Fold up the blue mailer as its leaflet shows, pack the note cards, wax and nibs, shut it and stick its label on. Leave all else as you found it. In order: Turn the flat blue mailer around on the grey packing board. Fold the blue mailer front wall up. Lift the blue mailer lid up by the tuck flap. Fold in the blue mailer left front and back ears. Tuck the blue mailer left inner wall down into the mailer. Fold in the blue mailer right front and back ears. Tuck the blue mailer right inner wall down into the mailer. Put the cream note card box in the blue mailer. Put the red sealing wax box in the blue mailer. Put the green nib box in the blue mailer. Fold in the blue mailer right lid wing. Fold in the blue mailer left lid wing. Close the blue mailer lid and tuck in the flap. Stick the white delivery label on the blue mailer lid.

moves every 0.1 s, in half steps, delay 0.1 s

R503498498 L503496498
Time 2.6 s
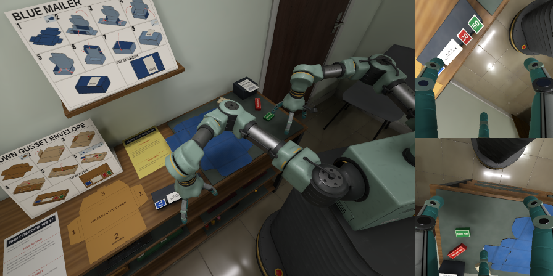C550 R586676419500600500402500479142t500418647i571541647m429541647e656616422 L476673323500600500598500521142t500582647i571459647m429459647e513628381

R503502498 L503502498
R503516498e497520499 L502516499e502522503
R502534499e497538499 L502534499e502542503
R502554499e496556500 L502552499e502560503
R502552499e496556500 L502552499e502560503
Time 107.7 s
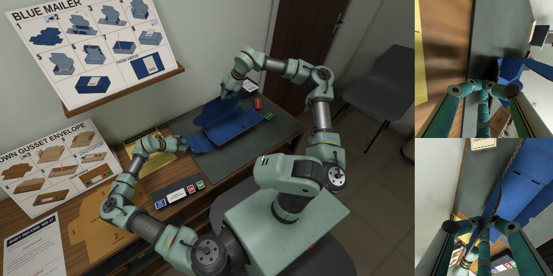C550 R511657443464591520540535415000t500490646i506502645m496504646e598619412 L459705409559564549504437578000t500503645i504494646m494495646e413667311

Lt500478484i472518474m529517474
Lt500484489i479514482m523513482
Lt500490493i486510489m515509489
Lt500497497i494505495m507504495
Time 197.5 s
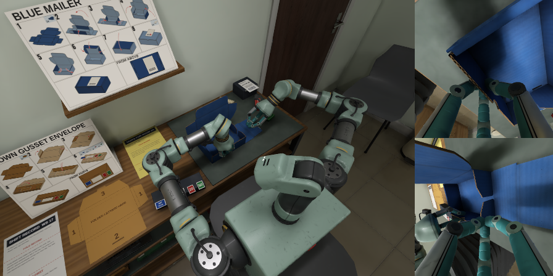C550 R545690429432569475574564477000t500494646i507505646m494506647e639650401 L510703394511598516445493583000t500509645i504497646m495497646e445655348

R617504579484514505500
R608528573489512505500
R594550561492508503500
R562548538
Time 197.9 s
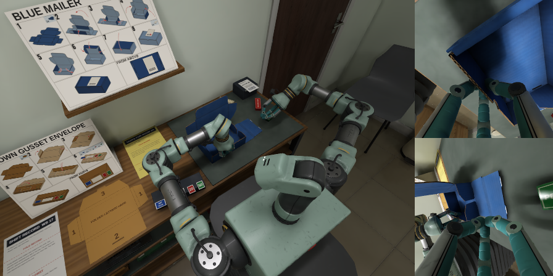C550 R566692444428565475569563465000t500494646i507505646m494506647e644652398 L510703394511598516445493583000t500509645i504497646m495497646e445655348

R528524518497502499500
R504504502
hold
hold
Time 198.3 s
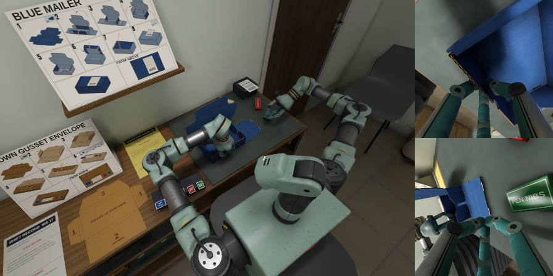C550 R571697448427564475568563463000t500494646i507505646m494506647e644654398 L510703394511598516445493583000t500509645i504497646m495497646e445655348

R498502497 L497500499
R496508498 L498492501
R495514496 L494476506495500496500
R495514496 L491458513488500493500
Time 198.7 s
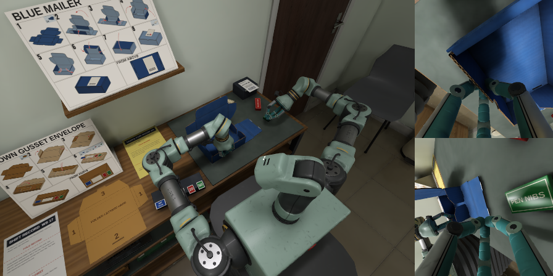C550 R571699448427564475568563462000t500494646i507505646m494506647e644654398 L510703395510598515445493583000t500509646i504497646m495497646e445654348

R495516492 L486444519484500489500
R495516492e494498506 L483442522482500487500
R491518489e495498503 L482446523482500487500
R489516490m503496497e493504504 L480450525485500488500t500471479
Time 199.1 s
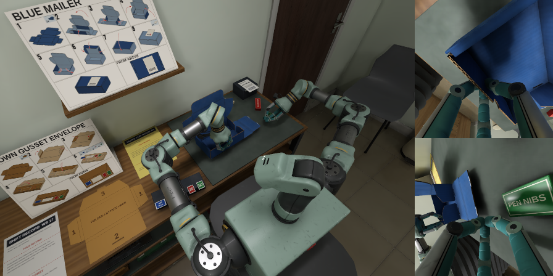C550 R570702447427564475568563462000t500494646i507505646m494506647e644655398 L508694398517598505444505583000t500509646i504497646m494497646e446649349

R485514488e495506503 L482460521487500491500
R483514485m503496498 L486470519491500494500
R472510478 L494484509495500496500
R460506471
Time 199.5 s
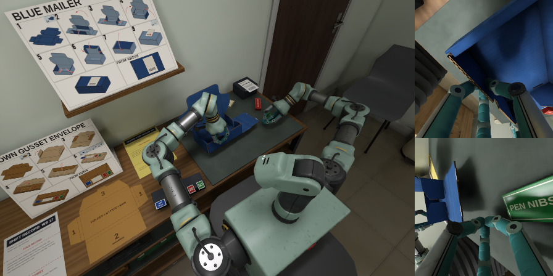C550 R568705445427564475568563463000t500494646i507505646m494506647e644655398 L505688402522597497445515582000t500509646i504497646m494497646e448644349

R451504465
R449502464 L498500494503500501500
R460500471 L507518481509500506500
R475496483 L517538468516500511500
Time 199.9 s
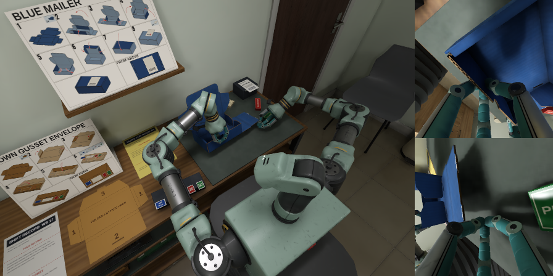C550 R560707440428564475568563463000t500495646i507505646m494506647e644656398 L505688402523597497445515582000t500509646i504497646m495497646e448644350

R488492489 L526556459523500514500
R496490493 L527564461526500514500
R497488495 L521564470523500514500
R498490497 L515560476516500511500
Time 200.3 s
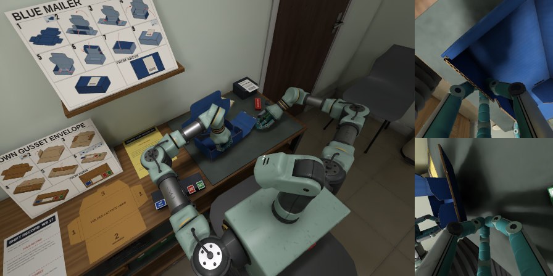C550 R558706438427564475568563462000t500495646i507505646m494506647e644656398 L509698396514598510444500583000t500509646i503497646m494497646e445650348

R498492497 L507538486512500507500
L504518491504500502500
L500506496
hold
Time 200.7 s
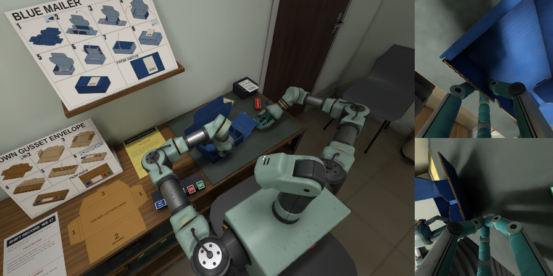C550 R558705438427564475568563463000t500495646i507505646m494506647e644655398 L510703395511598517444492583000t500509645i503497646m494498646e444654348

hold
hold
hold
R488484496509482504500t500499500i500499499m500499499
R476472496516464506500t500483502i514507502m486507502
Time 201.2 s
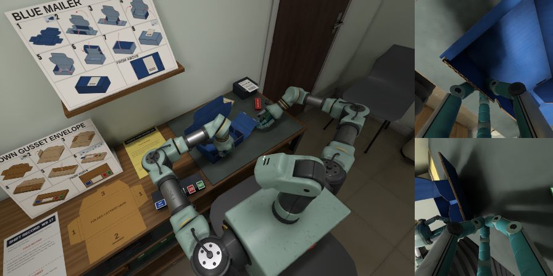C550 R558705438427564475568563463000t500495646i507505646m494506647e643655398 L510703395511598516444492583000t500509645i503497646m494498646e445654348

R466460498529456512500t500467501i529516501m470516501
R461456501537458514500t500466500i531518500m468518500
R458456501545462519500t500471498m478512499
R455458500548462519500t500480498i510506499
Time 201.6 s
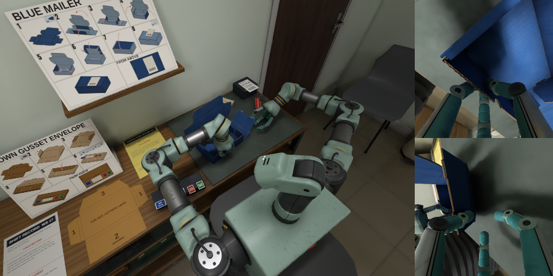C550 R553700438430564469570571487054t500466647i530518648m470518648e639655402 L510703395511598516444493583000t500509645i503497646m494497646e445654348

R451464498549462521500t500486498
R448468497551462520500t500493499m499500499
R447474496548462519500t500497500i500499500
R447478491544466517500t500500501m501499500
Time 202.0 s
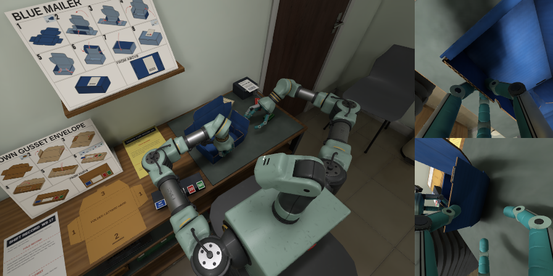C550 R545694439429564471559577525081t500447645i540524647m460524647e635654404 L510703395511598516444492583000t500509645i503497646m494498646e445654348

R451486486535474511500t500502501
R457490480525484505500t500504501i499499500m501499500
R472494482t500505501
Rt500504501i499500500
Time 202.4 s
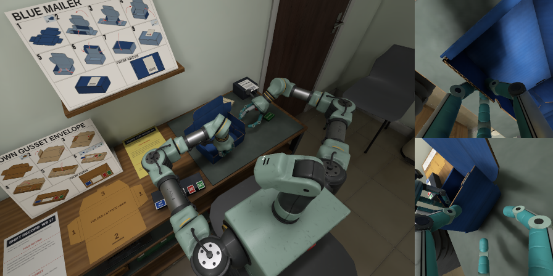C550 R536691437429565473546572552079t500450646i540523647m461523647e632654406 L510703395511598516444492583000t500509645i503497646m494498646e445654348

Rt500503501
Rt500502501
Rt500502500
R497500495
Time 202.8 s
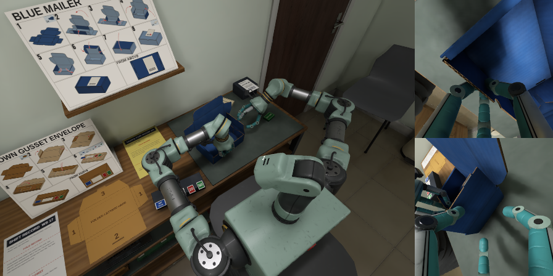C550 R535691436429565474546571553075t500455647i539523647m461522647e631654406 L510703395511598516444492583000t500509645i503497646m494498646e445654348

R484500486e490496506
R469502474502498499500e485494510
R459506465t500499500
R457514463
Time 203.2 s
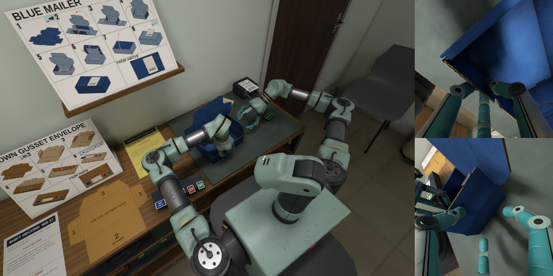C550 R533691434429565474546571553074t500456647i539523647m461522647e631653407 L510703395511598516444492583000t500509645i503497646m494498646e445654348

R462522467502500496500t500498500
R470528472506502491500
R478530476520504475500t500497501
R483526477532508458500
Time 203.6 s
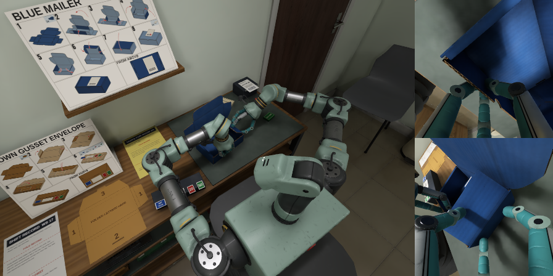C550 R527695429430567475547569555074t500456646i539523647m461523647e628654408 L510703395511598516444493583000t500509645i503497646m494498646e445654348

R483524477540510448500t500498500
R485520481541510450500t500499500
R491512489530508465500m497496501
Rm497495501
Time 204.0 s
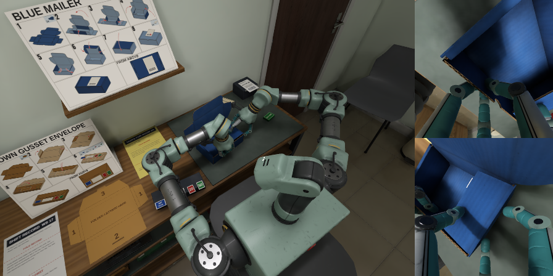C550 R525700427450586494564542564076t500454647i539523647m463526646e622647411 L510703395511598516444493583000t500509645i503497646m494498646e445654348

Rt500501500m498494500
Rm498494500
hold
Rt500502500
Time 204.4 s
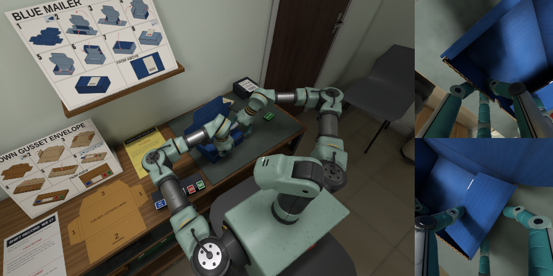C550 R525701427457590500568533565076t500453647i539523647m462524647e619644412 L510703395511598516444493583000t500509645i503497646m494498646e445654348

R498500497502500499500t500501500i496497500m503495500
R501504497506502494500m504496500
R501506497508502490500i495497500
R502508499510502489500i495498500m504496500
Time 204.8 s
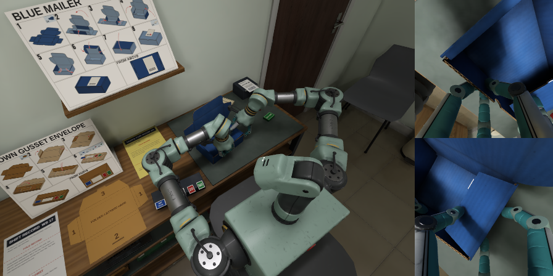C550 R525701427458591502569530566072t500453647i536521647m463523647e619644412 L510703395511598516444493583000t500509646i503497646m494498646e445654348

R500506500508502490500i495498500m504496500
R500506500508502490500i495497500m504496500
R501504497508502490500i495497500m504496500
R501506497508502490500i495497500m505496500
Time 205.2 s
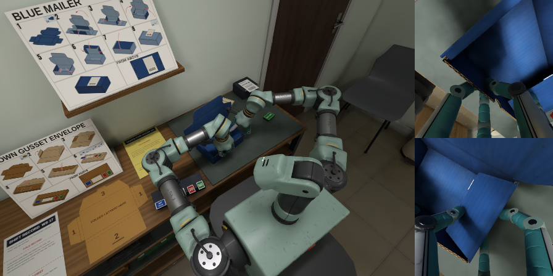C550 R525703427464593507571523566064t500453647i531518647m467520647e616642413 L510703395511598516444493583000t500509646i503497646m494498646e445654348

R502508499508502490500i495497500m505497500
R502510499508502490500i499499500m505497500
R501510497508502490500m505496500
R501508497509502492500m505496500
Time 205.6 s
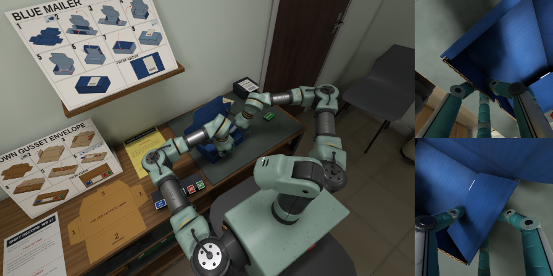C550 R526704427469594511573516566057t500454647i527516647m472517647e614641414 L510703395511598516444493583000t500509645i503497646m494498646e445654348

R502506499509502492500m505496500
R502504499507502493500m505496499
R502504499506502491500m506496499
R502504499505502492500m505496499
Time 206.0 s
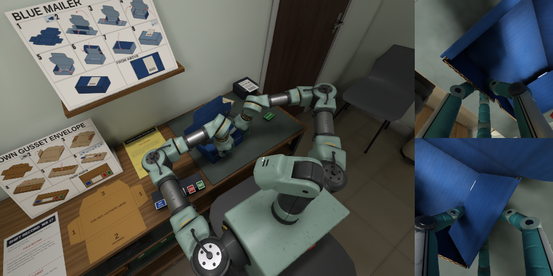C550 R526705427473595516574510566054t500454647i528516647m477514647e612640414 L510703395511598516444493583000t500509645i503497646m494498646e445654348

R502502499505502492500m505497500
R500500500504502495500m505497500
R500498500504500495500m505497500
R501498502504500495500m505496500
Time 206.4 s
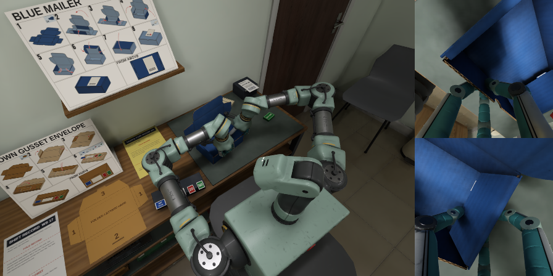C550 R527706428477596519575505565050t500454647i528516647m482511647e610639414 L510703395511598516444493583000t500509645i503497646m494498646e445654348

Rm505496499
R502496499503500498500m506496499
R502496499m506496499
hold
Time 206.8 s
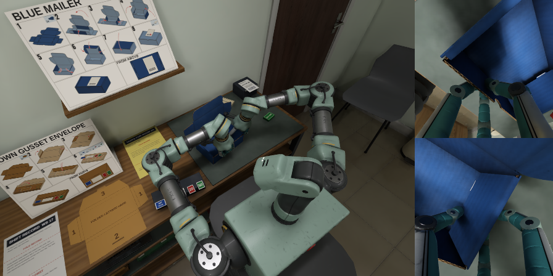C550 R527706428479596520575503566047t500453647i528516647m487509647e609638415 L510703395511598516444493583000t500509645i503497646m494498646e445654348

Rt500501500m506495499
Rt500501500
R499496498m506495499
Rt500504499i495497498m506495496
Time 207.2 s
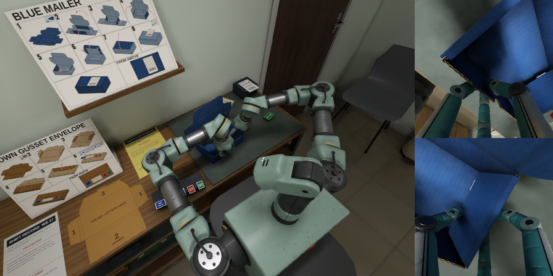C550 R527706428479596520575503566045t500452647i528516647m491507648e609638415 L510703395511598516444493583000t500509645i503497646m494498646e445654348

Rt500507499i491495497m509493494
hold
Rt500507500
Rt500506499i497498499m506493496
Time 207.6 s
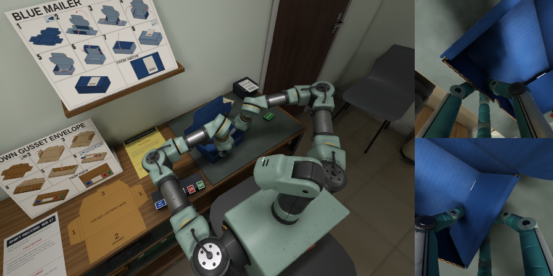C550 R527706428479596520575502566035t500454646i520512644m495506646e609638415 L510703395511598516444493583000t500509645i503497646m494498646e445654348

Rt500506499m507493496
Rt500506499i498499500
hold
hold
